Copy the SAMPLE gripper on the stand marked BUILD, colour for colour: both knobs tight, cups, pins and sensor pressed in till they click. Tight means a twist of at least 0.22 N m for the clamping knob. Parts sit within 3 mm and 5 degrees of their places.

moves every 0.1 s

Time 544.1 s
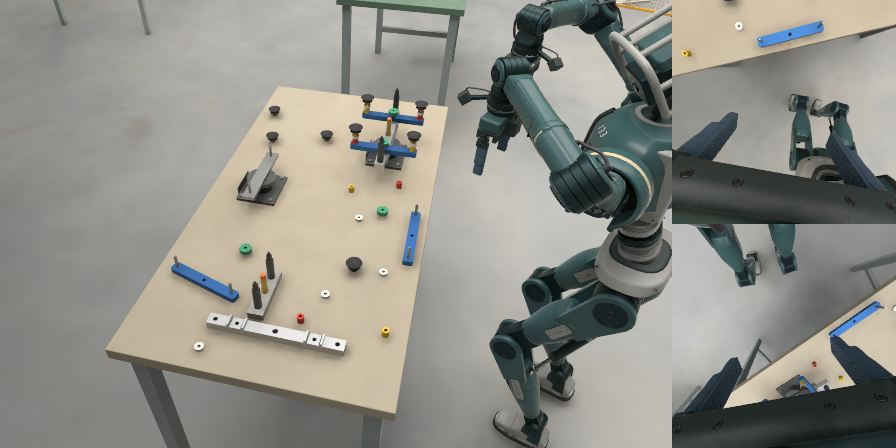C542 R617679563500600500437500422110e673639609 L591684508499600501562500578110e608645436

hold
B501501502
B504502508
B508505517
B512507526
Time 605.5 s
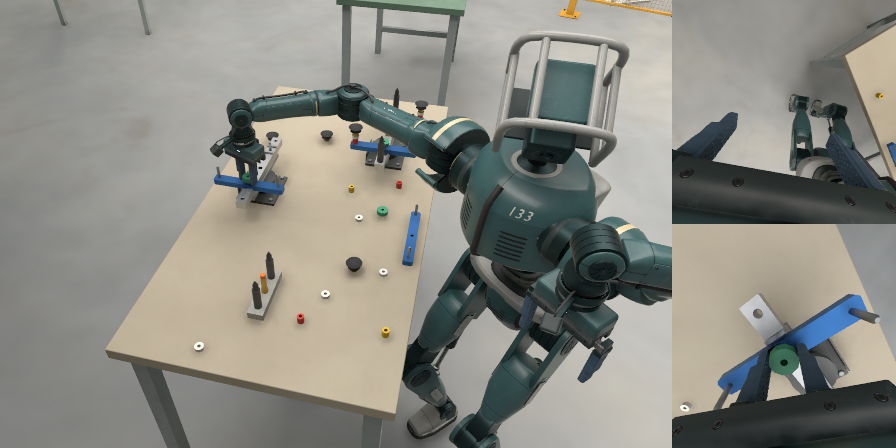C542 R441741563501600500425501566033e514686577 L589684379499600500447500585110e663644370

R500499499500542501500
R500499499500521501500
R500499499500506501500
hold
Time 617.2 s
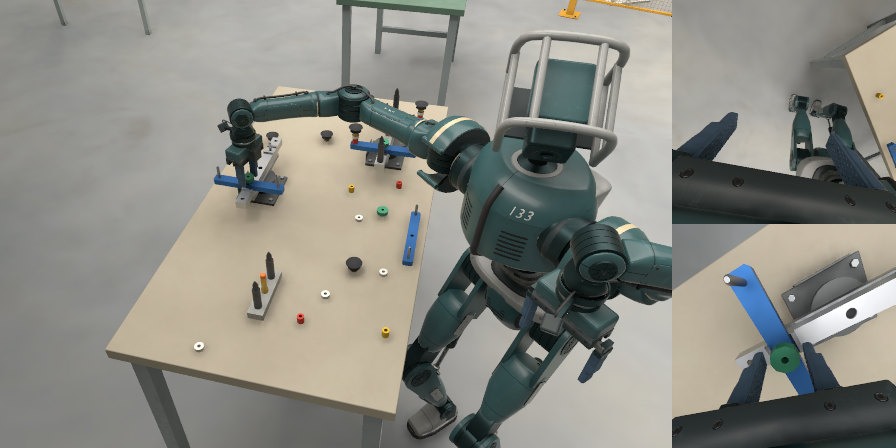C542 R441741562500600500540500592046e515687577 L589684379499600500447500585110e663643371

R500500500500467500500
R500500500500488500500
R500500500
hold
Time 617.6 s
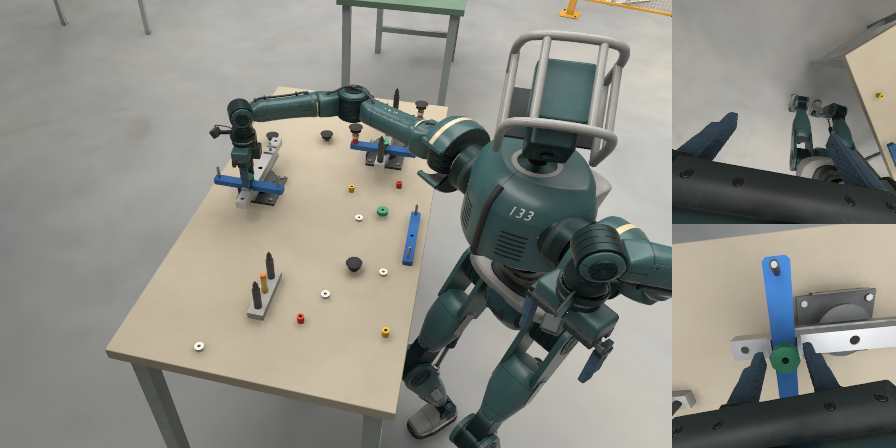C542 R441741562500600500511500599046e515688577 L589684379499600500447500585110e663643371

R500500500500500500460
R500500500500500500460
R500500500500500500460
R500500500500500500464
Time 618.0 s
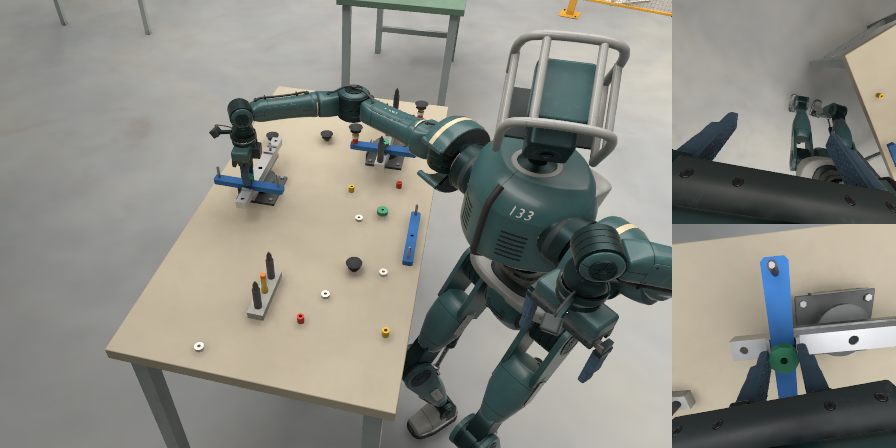C542 R441741563500600500512500599032e515688577 L589684379499600500447500585110e663643371

hold
hold
R500500499500504500500
R500500499500522500500
R500500499500542500500
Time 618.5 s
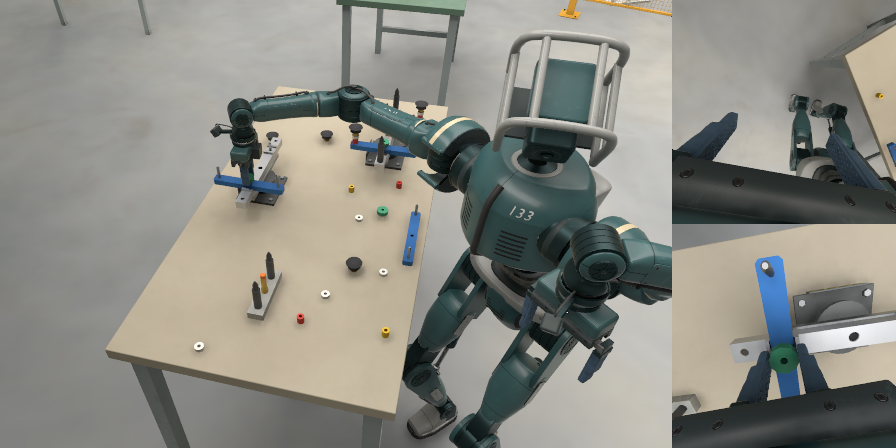C542 R441741563500600500517500599032e515688577 L589684379499600500447500585110e663643371

R500500499500552500500
R500500499500554500500
R500500499499555501500
R500500498499555501500
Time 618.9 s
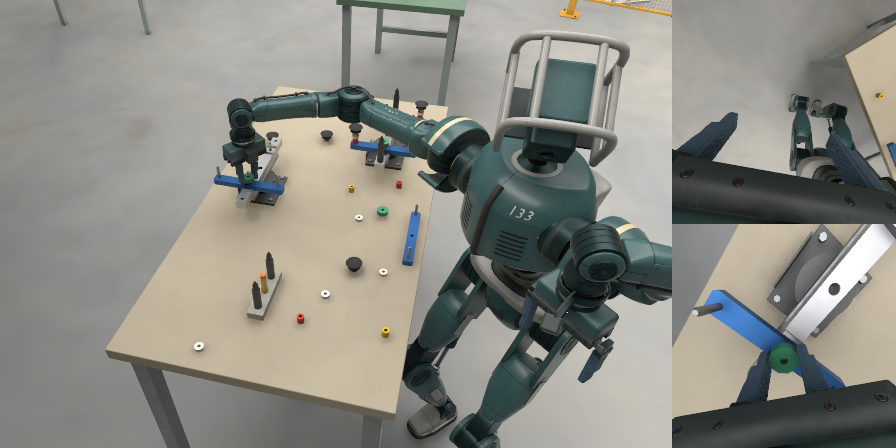C542 R441741563500600500585500553032e515688577 L589684379499600500447500585110e663643371

R500500498499555501500
R500500498499554501500
R500500499500554501500
R500500499500554501500e500497500 Le500500500
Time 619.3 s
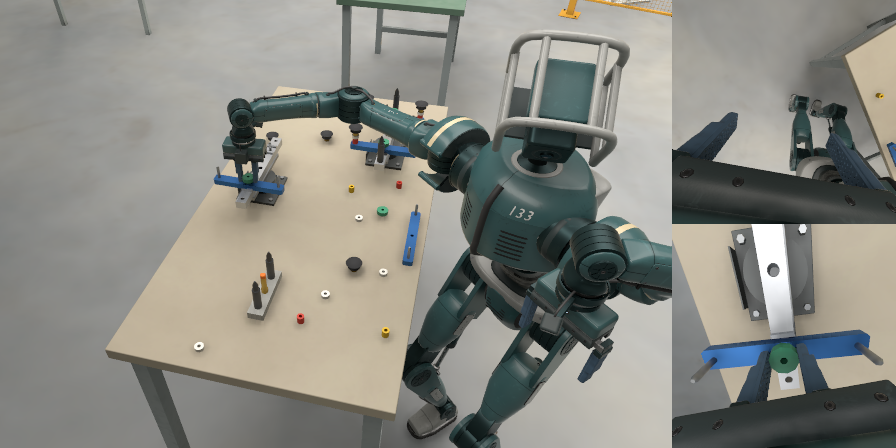C542 R441741563500600500597500476032e515689577 L589684379499600500447500585110e663643371

R500500499500554501500
R499500499499554501500
R499500499499555501500
R499500499500552501500
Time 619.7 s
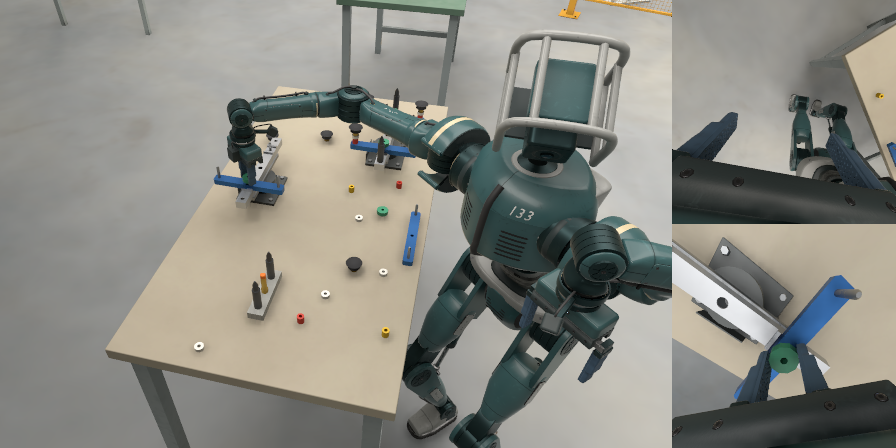C542 R441741563500600500552500415032e514688577 L589684379499600500447500585110e663643371

R499500499500534501500
R500500499
R501500499500504500500
hold
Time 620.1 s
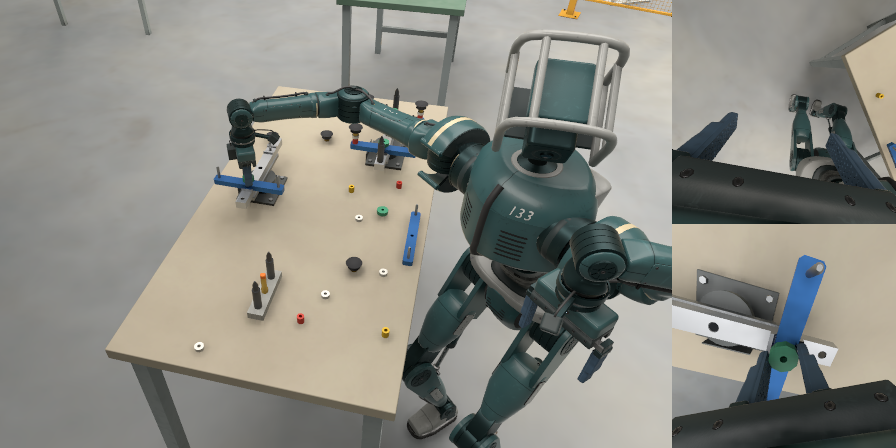C542 R441741563500600500525500403033e514688577 L589684379499600500447500585110e663643371

hold
R501500499500501500519
hold
R501500500500500500500
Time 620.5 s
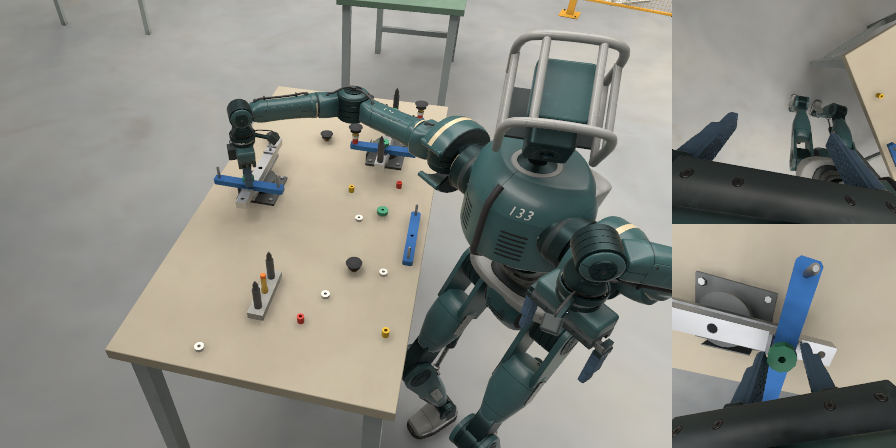C542 R441741562500600500524500403041e514688577 L589684379499600500447500585110e663643371

hold
R501498500
R503487498500499499500
R507476493500497499500
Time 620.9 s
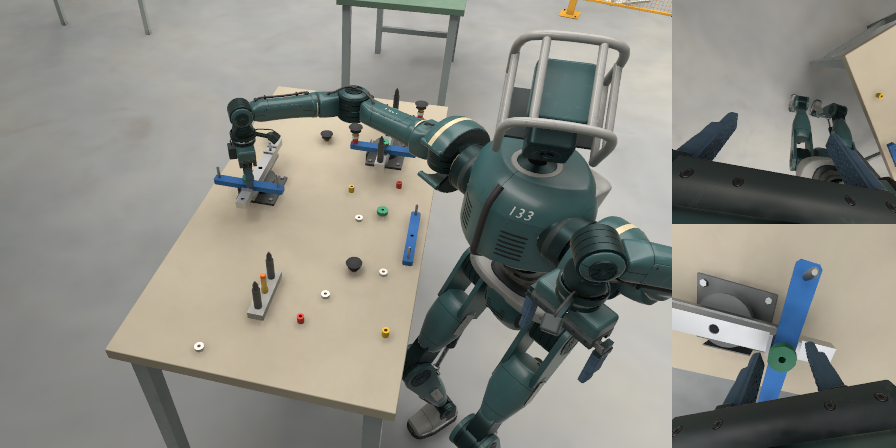C542 R442739562500600500525500403052e515688577 L589684379499600500447500585110e663643371

R516476482501493498500
R526484472502488496500
R532492463502484494500
R535497459502483493500
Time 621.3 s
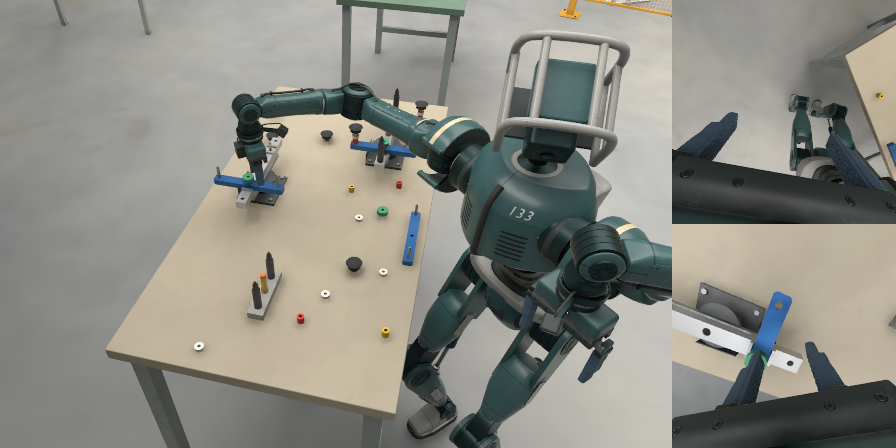C542 R451731551505600503540501408052e517687579 L589684379499600500447500585110e663643371

R535502456503482493500
R533506455504481493500e492498492 Le500500500
R530509454504481493500e488497487
R528508454504482494500
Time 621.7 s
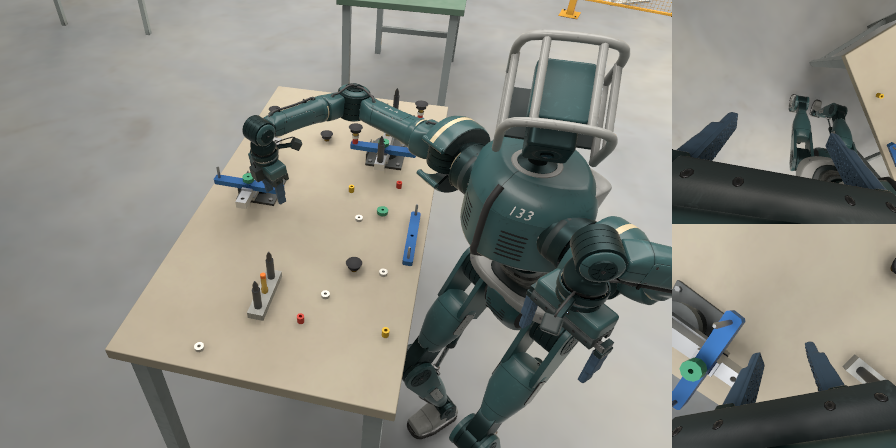C542 R465733533512599511563501422052e514686576 L589684379499600500447500585110e663643371

R526509453504482494500
R523508453505482495500
R520508452505482495500
R518508451505482496500
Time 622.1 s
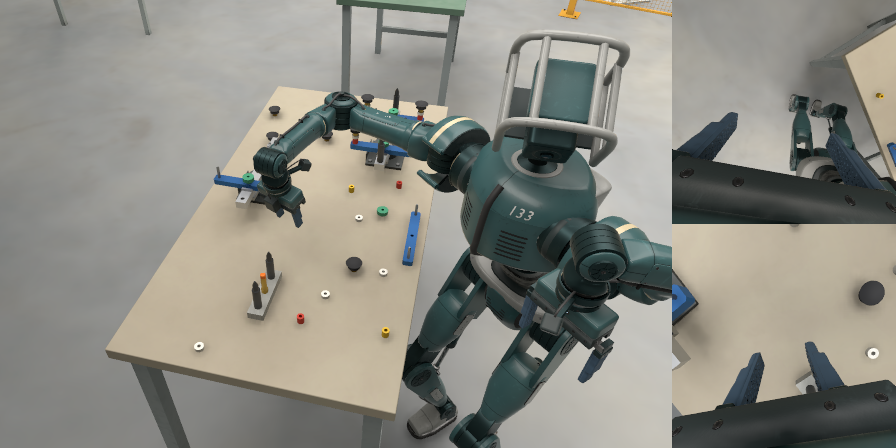C542 R474736515515597520579501439052e505687565 L589684379499600500447500585110e663643371

R516508451506482496500e476499456 Le499500500
R514508450506482496500e478491451 Le499500500
R511510450506482497500e481487447
R509514450506482498500e485486443
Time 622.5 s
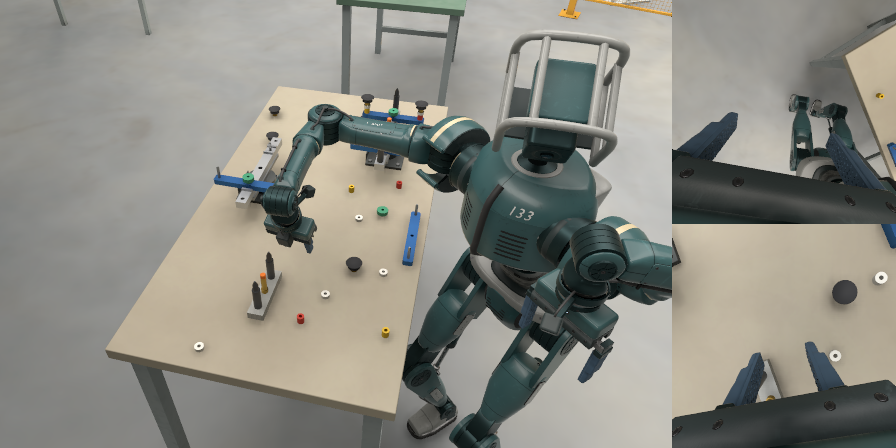C542 R480740494513594533593500462052e495685544 L589684379499600500447500585110e663643371

R506519451506483498500e489491438
R503522451506483499500e494501439
R502524451505483499500e499508440
R501524453505484500500
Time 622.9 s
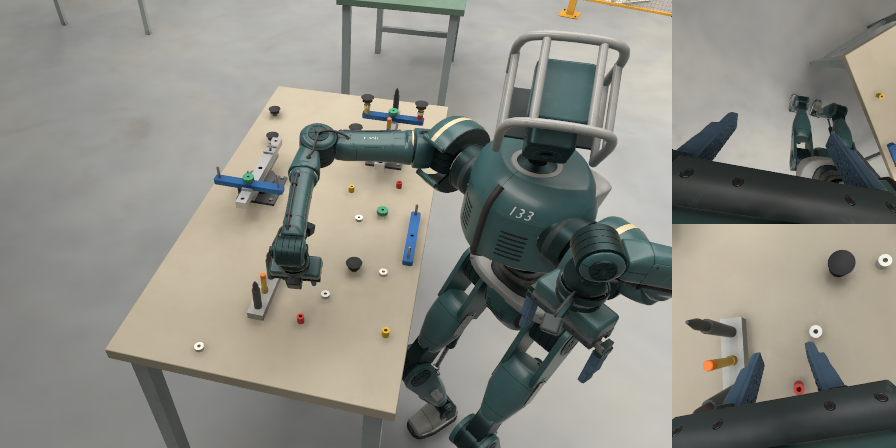C542 R482748473506590544599500487052e492684518 L589684378499600500447500585110e663643371

R499520460505487500500
R499515469504490500500
R499509483501494500500
hold
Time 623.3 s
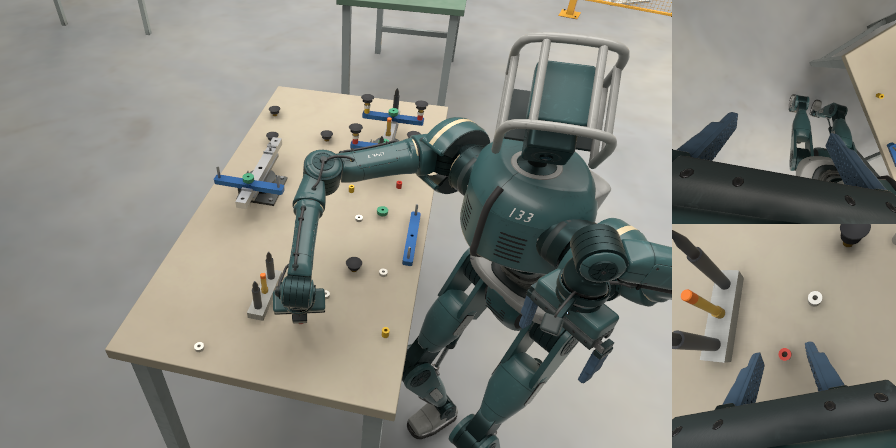C542 R482755457498586551600500504052e495689501 L589684378499600500447500585110e663644371

R499500500
hold
R499501500500500501491
R499506502
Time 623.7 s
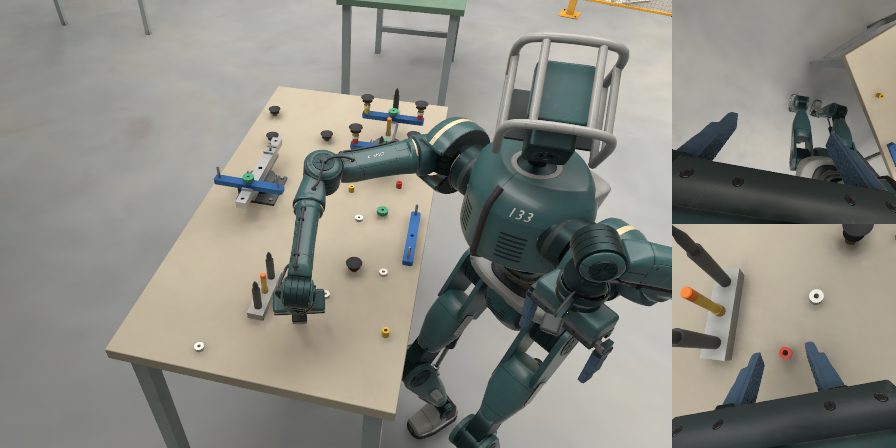C542 R482756457497587550600500505049e495689501 L589684378499600500447500585110e663644371

R499513504
R499517505
R499518503
R500515501
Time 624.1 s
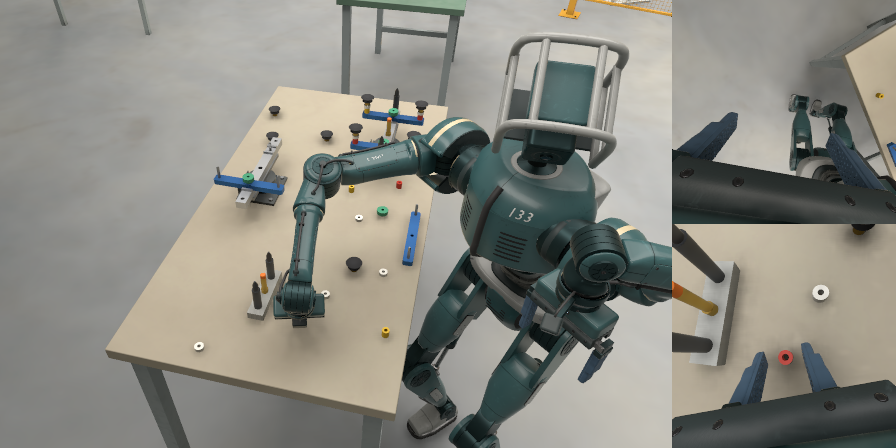C542 R481761459497587550600501505043e495692501 L589684379499600500447500585110e663644371

R500511500
R500506500
hold
hold
hold
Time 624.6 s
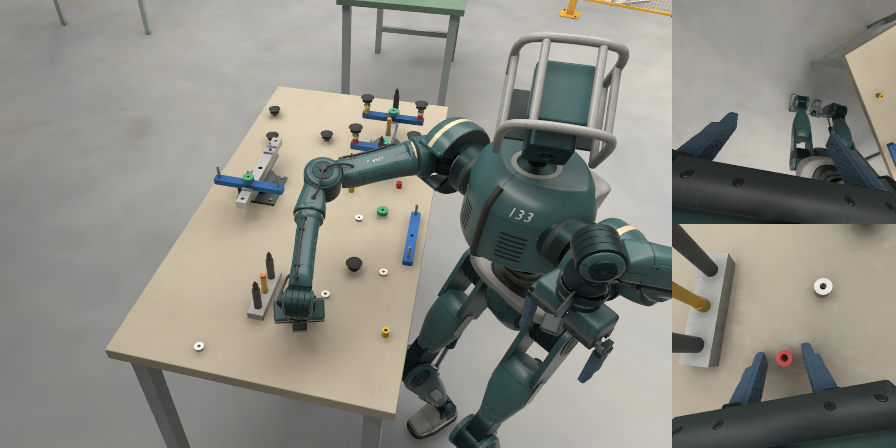C542 R481765459497587550600501505043e495694501 L589684379499600500447500585110e663644371

R500500500500500500460
R500500500500500500460
R500500500500500500462
hold
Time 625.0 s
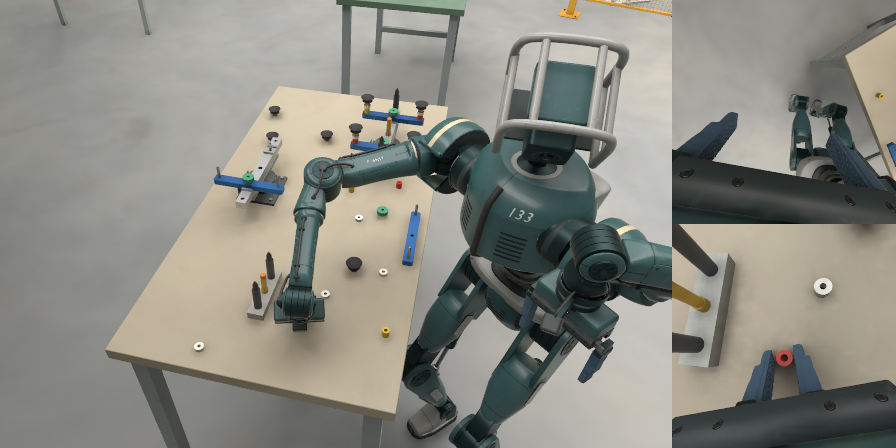C542 R481765459497587550600501505020e495694501 L589684379499600500447500585110e663644371

hold
hold
R498491503
R495475508e497483511
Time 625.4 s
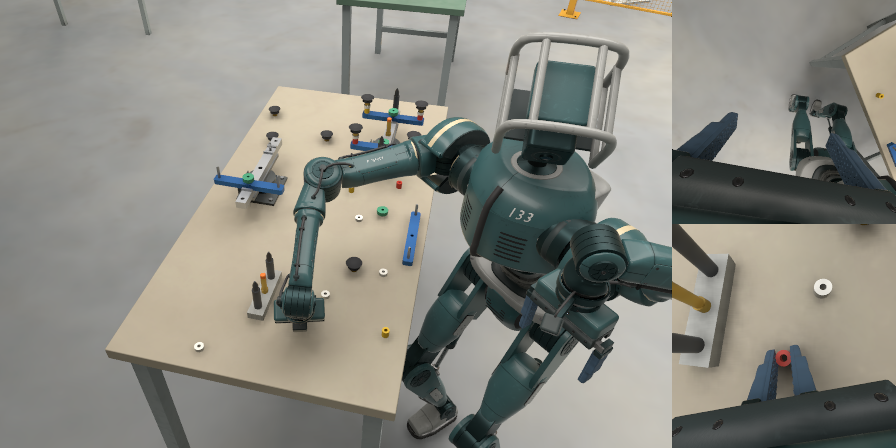C542 R481764459497587550600501505017e495693501 L589684378499600500447500585110e663644371

R490462516500499500500e495475520 Le500498499
R485458526500497499500e494473527
R482459532501497499500e497468532
R481456533501497500500e499466530
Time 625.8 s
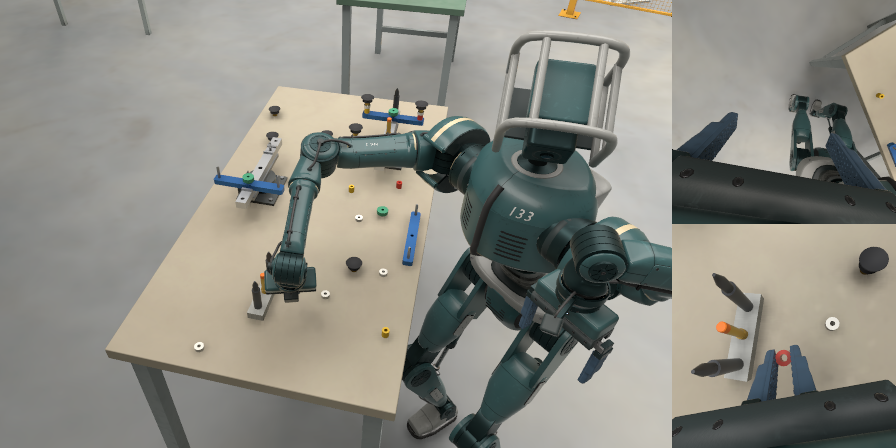C542 R477750467496587549600500508017e493681512 L589685378499600500447500585110e663643371

R481459535501497500500e502466530
R479462536500497500500e504470532
R477471540500496500500e505480536
R474483545501496500500
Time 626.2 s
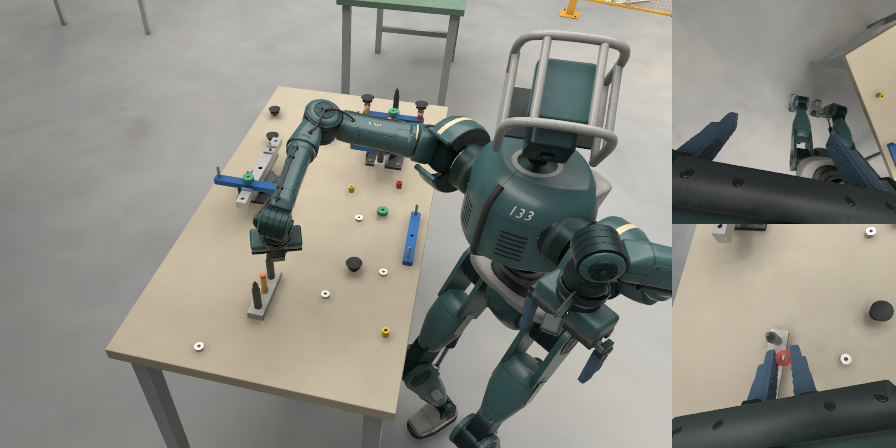C542 R467732484493587549599500514017e494669527 L589684378499600500447500585110e663643371

R472492548501496500500
R471496549501495500500
R471497549500495500500
R471496550500495501500e509501533
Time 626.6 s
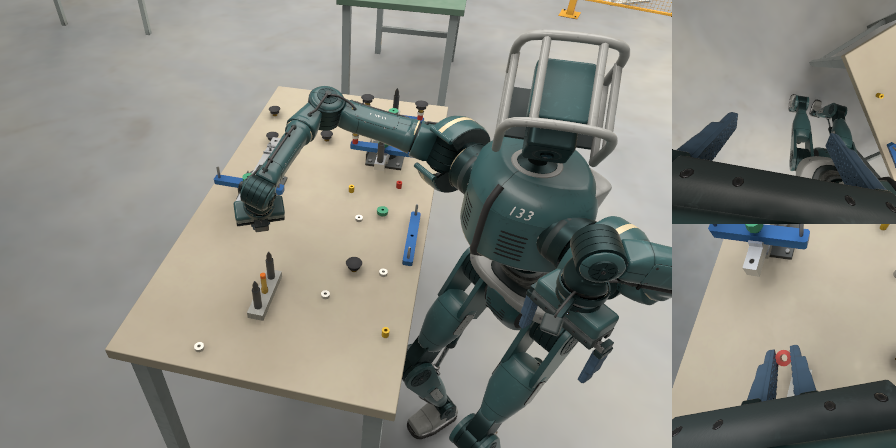C542 R455729505490587549598500520017e497670542 L589684379499600500447500585110e663643371

R471496549501495501500e510501530
R472496549501495500500e509506527
R472497549500495500500
R471497549500495501500
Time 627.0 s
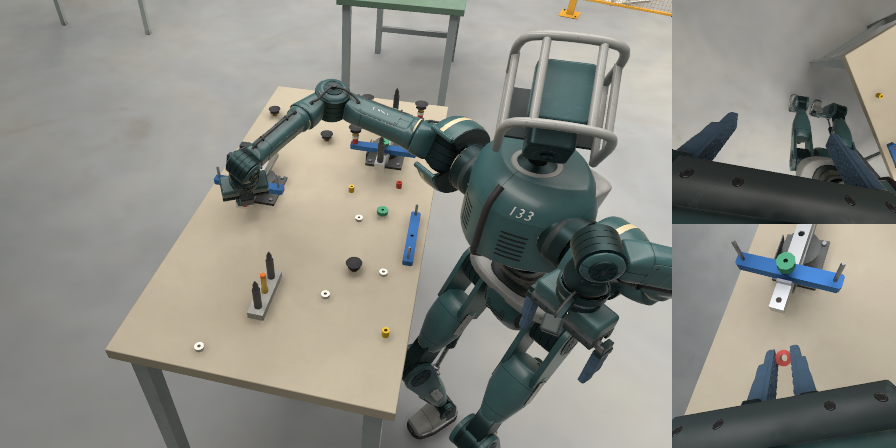C542 R443728526487587548596500527017e501672554 L589684378499600500447500585110e663643371

R471496549501496501500
R471496549501496500500
R472497549500495500500
R472497549500495501500e504501508
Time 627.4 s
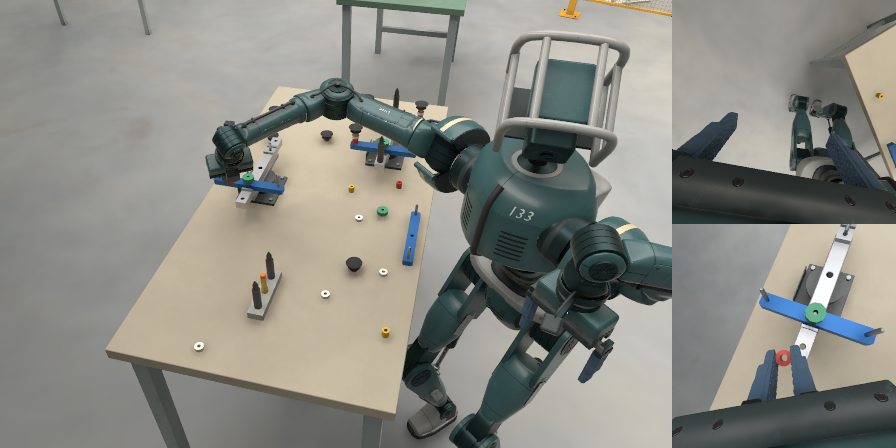C542 R431727547484587547594500534017e503675561 L589684378499600500447500585110e663643371

R474497545501495501500
R478497536501496501500
R486498523
R493499510500499500500
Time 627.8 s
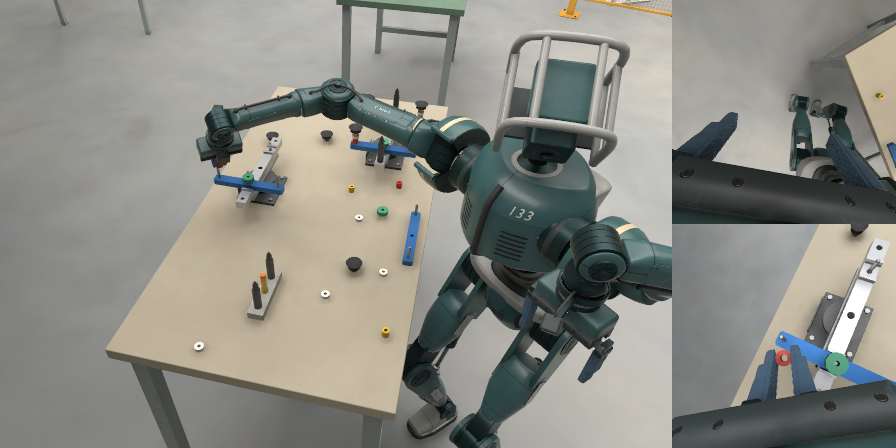C542 R422726563481586546592500538017e504675561 L589684379499600500447500585110e663643371

hold
hold
hold
hold
